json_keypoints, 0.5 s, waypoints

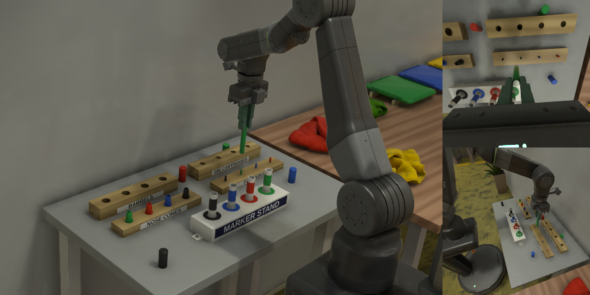R 581 -178 189, 1 0 -100, 1 -100 0, 13. Base. Camera -517 1135 960, 60 -67 -44, -72 -69 8
{"arm": {"points": [580.0, -178.0, 308.8, 580.6, -161.5, 188.8, 580.9, -194.6, 188.8]}, "base": [0.0, 0.0, 0.000]}

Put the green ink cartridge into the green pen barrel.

{"arm": {"points": [462.7, -156.0, 327.0, 462.8, -140.4, 207.0, 463.0, -171.6, 207.0]}, "base": [-0.1, 0.2, 0.000]}
